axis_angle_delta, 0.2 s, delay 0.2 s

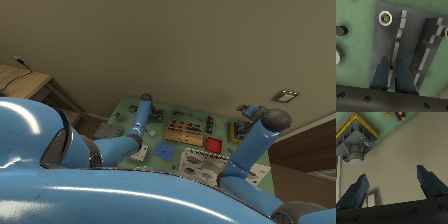R 500 -290 384, 61 -10 -79, 38 91 18, 94. L 534 285 52, 1 0 -100, 96 29 1, 18. Base. Camera 97 18 902, 51 14 -85, 27 -96 0

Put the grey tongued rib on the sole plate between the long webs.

right position: 0.0 0.0 0.0
left position: 0.1 -2.4 3.9; rotation: -0.04 0.14 -0.99 1.3; gripper: 2.1
base: 0.0 0.0 0.0
